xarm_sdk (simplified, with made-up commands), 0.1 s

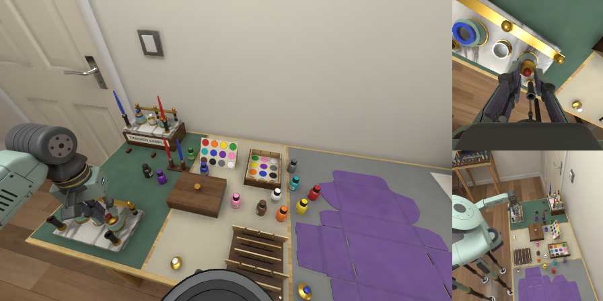R 518 286 94, 0 1 -100, 18 -98 -1, 22. Base. Camera 239 -9 547, 73 -8 -68, -11 -99 0
arm.set_servo_cartesian([517.8, 285.8, 94.2, -179.6, -0.3, 10.3])
arm.set_gripper_position(153)
base.move(0.0, 0.0, 0.0)

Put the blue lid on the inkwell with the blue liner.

arm.set_servo_cartesian([517.8, 285.8, 113.7, -179.6, -0.3, 10.3])
base.move(0.0, 0.1, 0.0)
